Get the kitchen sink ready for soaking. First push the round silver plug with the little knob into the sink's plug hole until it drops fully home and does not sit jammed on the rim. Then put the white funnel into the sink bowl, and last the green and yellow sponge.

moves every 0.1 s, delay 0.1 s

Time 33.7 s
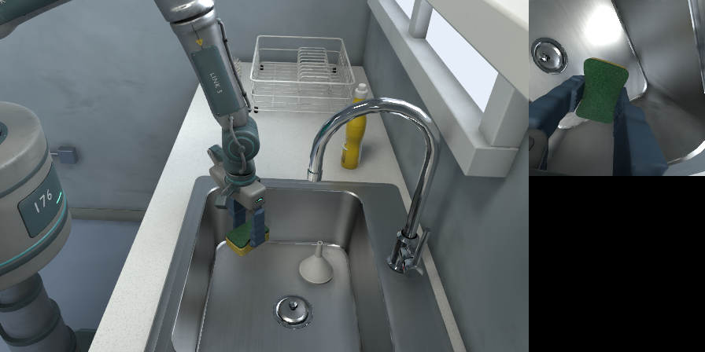C536 R493680431499600500434500575047e454529427

R500545491500507499500
R499536495
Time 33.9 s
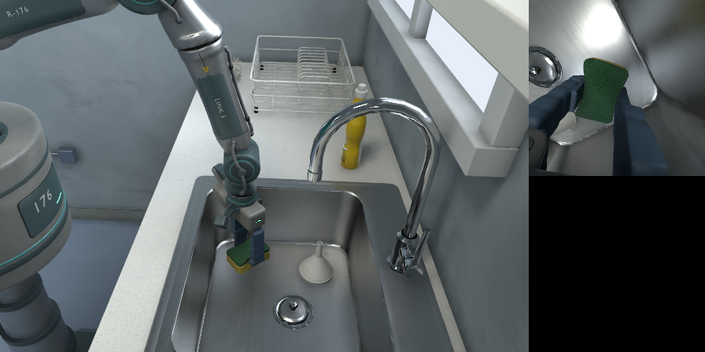C536 R494691428499600500439499580047e458539425

R499525498
R499512500
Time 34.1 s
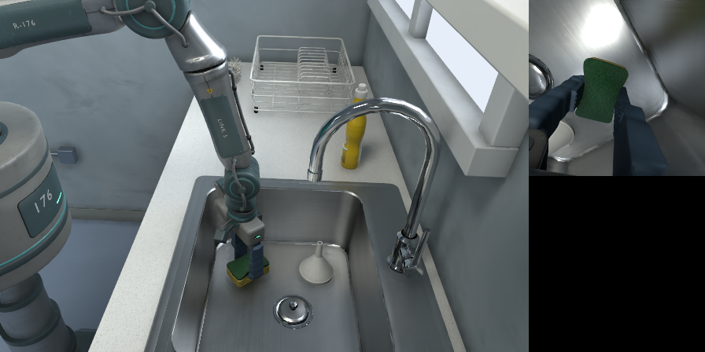C536 R494700427499600500442499581047e460547424

hold
R499499500500501500500
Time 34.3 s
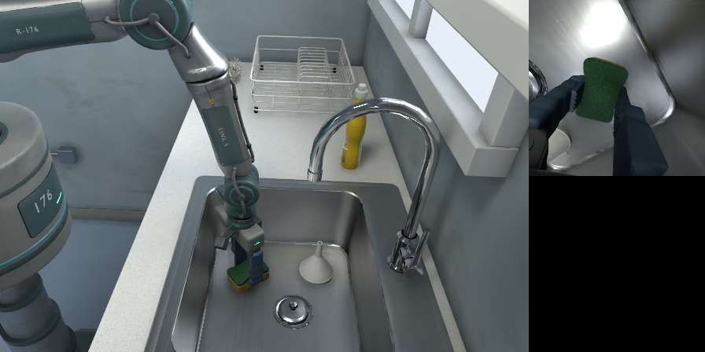C536 R494703427500600500442500581048e460550424

hold
hold
